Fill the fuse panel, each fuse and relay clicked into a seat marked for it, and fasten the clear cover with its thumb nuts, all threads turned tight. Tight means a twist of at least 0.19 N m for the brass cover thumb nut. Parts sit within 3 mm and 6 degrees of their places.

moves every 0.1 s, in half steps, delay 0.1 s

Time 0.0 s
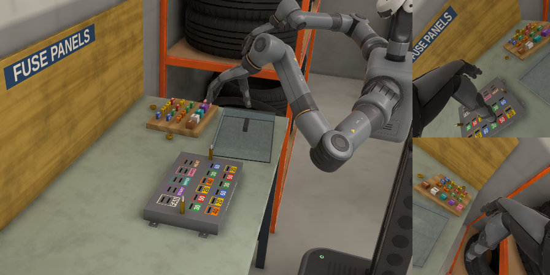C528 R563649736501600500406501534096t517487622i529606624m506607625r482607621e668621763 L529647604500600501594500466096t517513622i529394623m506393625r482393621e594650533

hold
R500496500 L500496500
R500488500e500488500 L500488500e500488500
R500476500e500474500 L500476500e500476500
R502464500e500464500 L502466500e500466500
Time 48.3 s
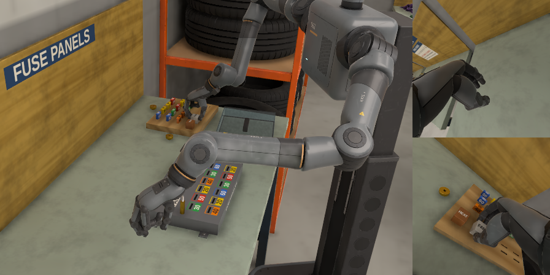C528 R501704692501600501405500530025t517526623i525567624m506567624r487540566e563588729 L480674477500600500594500535030t517476624i526430625m506430624r487460567e593628497

Rt505540481i498478492m500479490r500500497
R500496500t505539482m500478490r500500497
R500484500
R500468500t506539482r500500497
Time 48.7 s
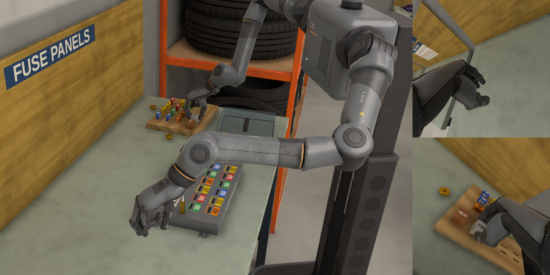C528 R501704692501600500405500530023t516527623i525567624m506567624r487540562e563588729 L480674477500600500594500535030t517476624i526430625m506430624r487460567e593628497

R500442498
R500420490
R496418464r500501498
R491432437
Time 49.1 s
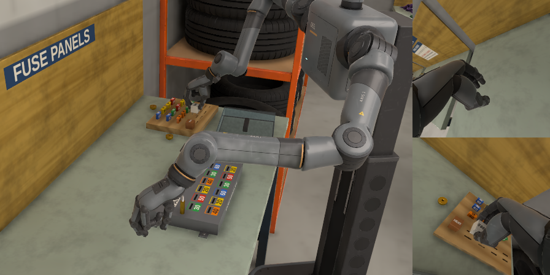C528 R501690691500600500405500531023t516527623i525567624m506567624r487540559e568581731 L480674477500600500594500535030t517476624i526430625m506430624r487460567e593628497

R487460413
R483482399r500501498e439522478
R482494396e428532470
R484496393500498500500e424534460
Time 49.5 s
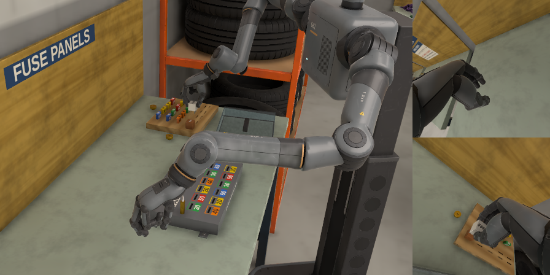C528 R498682671501600501405500530023t516527623i525567624m506567624r487542557e562581728 L480674477500600500594500535030t517476624i526430625m506430624r487460567e593628497

R486496395e426532456
R484494395
R484494395500498500500
R484494393
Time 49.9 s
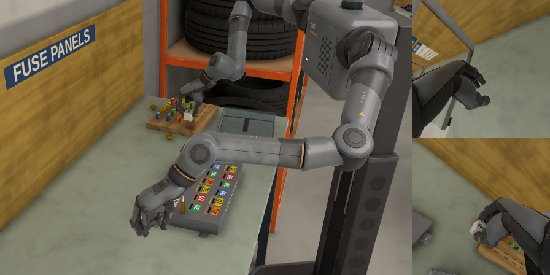C528 R495681648501600501404500530023t516527623i525567624m506567624r487542556e546589718 L480674477500600500594500535030t517476624i526430625m506430624r487460567e593628497

R484494393e437524426
R486494395e442522419
R487494397e452524421
R486494395498498500500e457522414
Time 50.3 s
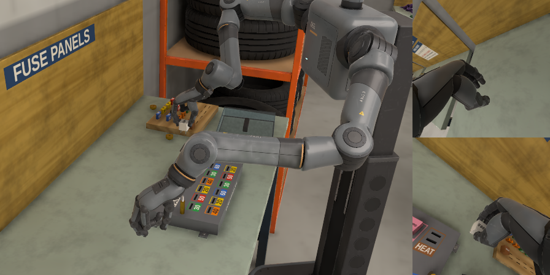C528 R492680624501600501404501529023t516527623i525567624m506567624r487542556e532595702 L480674477500600500594500535030t517476624i526430625m506430624r487460567e593628497

R484494395
R484494395
R484492395
R486494395e484514405
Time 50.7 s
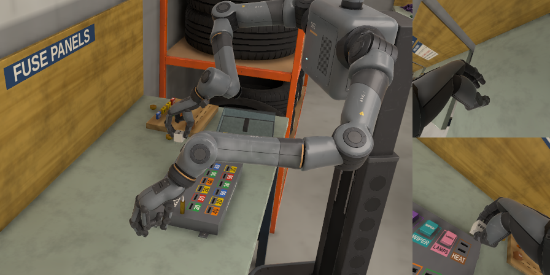C528 R489679601501600500404501528023t516527623i525567624m506567624r487542556e525600682 L480674477500600500594500535030t517476624i526430625m506430624r487460567e593628497

R487496397500498500500e489508402
R484494395e497510401
R484494395e506508402
R484494395e513504398
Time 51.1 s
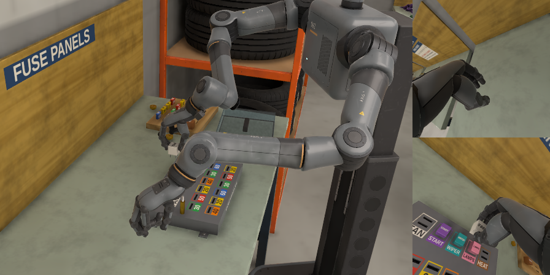C528 R486678577502600501404501528023t516527623i525567624m506567624r487542556e523603660 L480674477500600500594500535030t517476624i526430625m506430624r487460567e593628497

R485496397498498500500
R485502401
R488530417
R492560439
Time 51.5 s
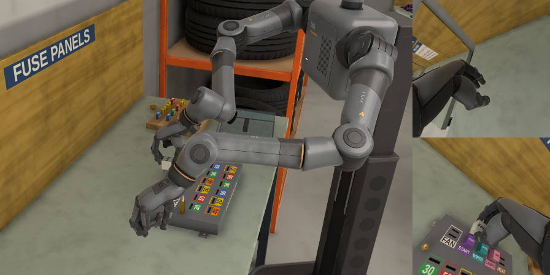C528 R483678555502600500404502527023t516527623i525567624m506567624r487542556e528605637 L480674477500600500594500535030t517476624i526430625m506430624r487460567e593628497

R494570466498498502500
R496564490
R496548503
R499530504
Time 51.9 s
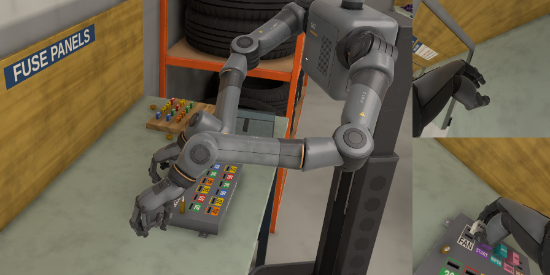C528 R483692548502600500404502526023t516527623i525567624m506567624r487542556e539614623 L480674477500600500594500535030t517476624i526430625m506430624r487460567e593628497

R498514502
hold
hold
hold
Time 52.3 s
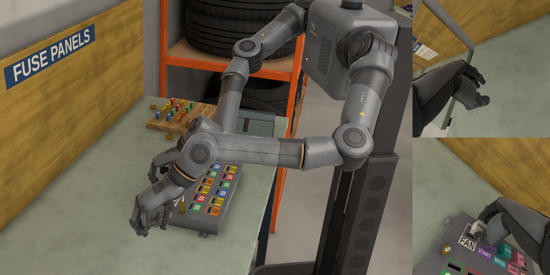C528 R482695548501600499403501526023t516527623i525567624m506567624r487542556e541616621 L480674477500600500594500535030t517476624i526430625m506430624r487460567e593628497

hold
R502510502
R504522499502498502500
R504526499e521508480
R502522500e517506481
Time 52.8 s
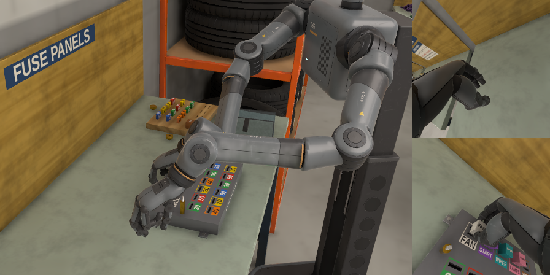C528 R483698548501600500403501526023t516527623i525567624m506567624r487542556e543617620 L480674477500600500594500535030t517476624i526430625m506430624r487460567e593628497

R500518500t507539481r500501500e516506487
R500516500
hold
hold
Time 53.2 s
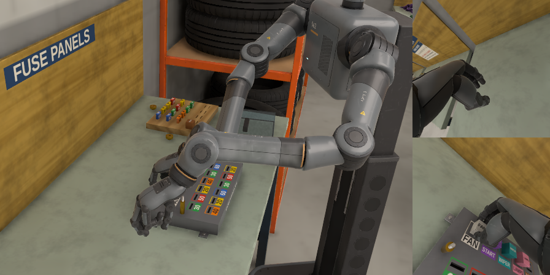C528 R483700548500600501403500525023t517527623i525567624m506567624r486543556e546618617 L481674477500600500594500535030t517476624i526430625m506430624r487460567e593628497

hold
R500510502 L498500498
Re489506508 Le501504494
Re482510513 Le501510494
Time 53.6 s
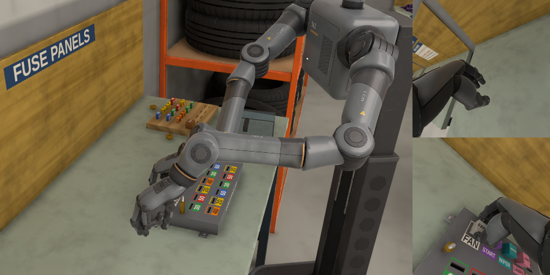C528 R483700548500600501403500525023t517527623i525567624m506567624r486543556e546618617 L481674477500600500594500535030t517476624i526430625m506430624r487460567e593628497

Re476514516 Le501518492
Re476516516 L496498499e501520492
Re478516516 L496500499e499522492
Re482516513 Le499522494
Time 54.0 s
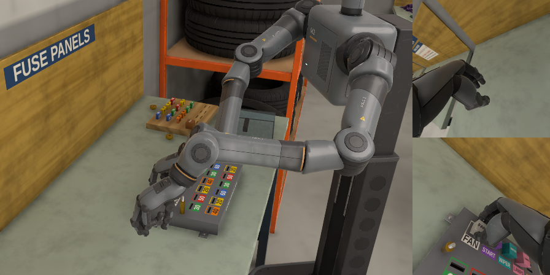C528 R483700548500600501403500525023t517527623i525567624m506567624r486543556e541620621 L481674477500600500594500535030t517476624i526430625m506430624r487460567e593631496

Re488516510 Le499520496
R500512500e491514508 L498502498e499516496
Re496510503
hold
